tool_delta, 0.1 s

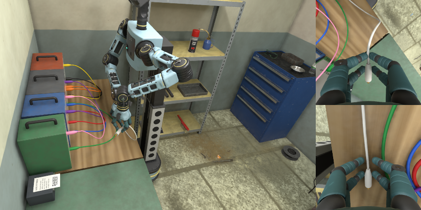R -161 1051 1212, -1 100 0, -89 0 -45, 16, tips 19 -16 131, 19 16 131, -19 16 131, -19 -17 131. L -91 826 872, 0 100 0, 92 0 -40, 0, tips 19 7 130, 19 -8 128, -19 -14 131, -19 14 131. Base. Camera 1916, 8 60 80, 99 -13 0

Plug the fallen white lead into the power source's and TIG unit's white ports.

R499501501500500500491t500505500i500495500m500495500r500504500 L500500500t500475483i500534474m500540471r500459471 B500500500
